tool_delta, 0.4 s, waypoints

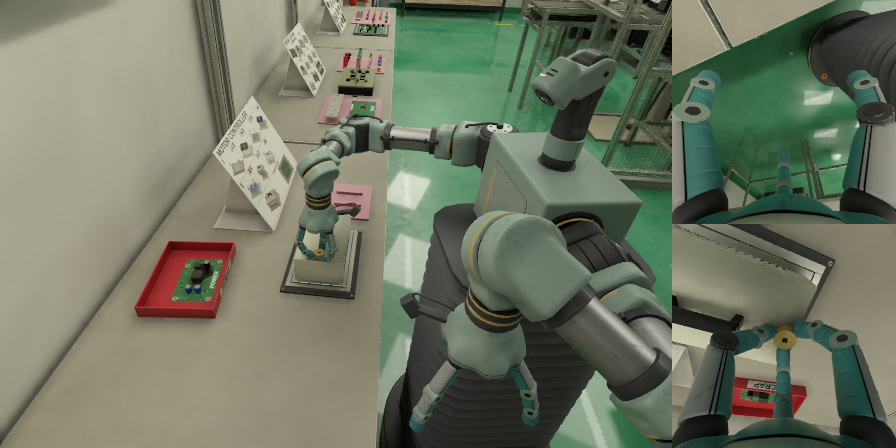R -32 714 815, 0 100 0, -31 0 -95, 24, tips 0 -19 146, 19 10 146, -18 9 146. L 177 512 316, 0 100 0, -5 0 100, 142, tips 0 82 147, 71 -41 147, -71 -41 147. Base. Camera 823, 1 61 79, 100 -1 0

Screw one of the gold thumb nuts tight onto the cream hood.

R499502500500499411513t500491500i504503500m496504500 L501499500 B500500500
